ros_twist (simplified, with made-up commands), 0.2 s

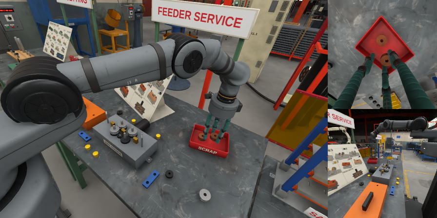R 700 -125 888, 1 0 -100, 93 37 1, 47. Base. Camera 178 -286 1385, 60 53 -60, 70 -71 7

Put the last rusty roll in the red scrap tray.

twist: {linear: {x: 0.005, y: -0.010, z: -0.091}, angular: {x: 0.00, y: 0.00, z: 0.00}}
gripper: {position: 0.036}
cmd_vel: {linear: {x: 0.000, y: 0.000}, angular: {z: 0.00}}
